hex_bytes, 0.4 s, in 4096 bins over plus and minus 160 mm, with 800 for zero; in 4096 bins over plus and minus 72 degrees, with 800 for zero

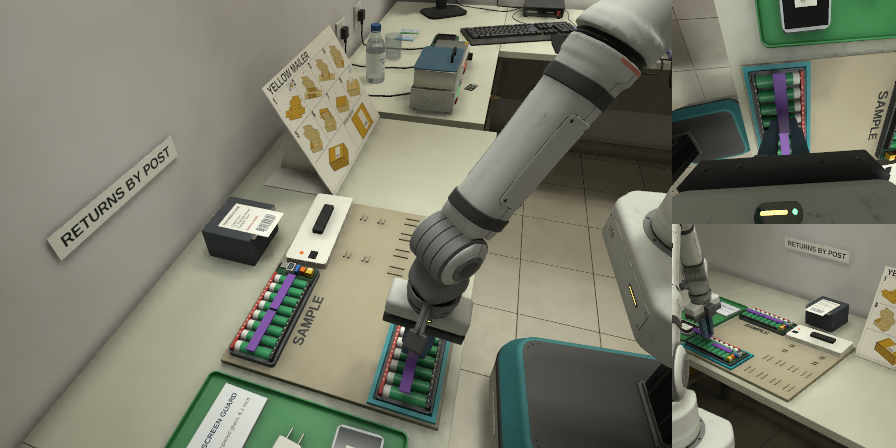R 93 588 373, -9 99 4, -94 -10 33, 15. Base. Camera 1408, -3 66 75, 100 5 0

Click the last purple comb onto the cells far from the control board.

8067ED8877FD80A802EDF800800800
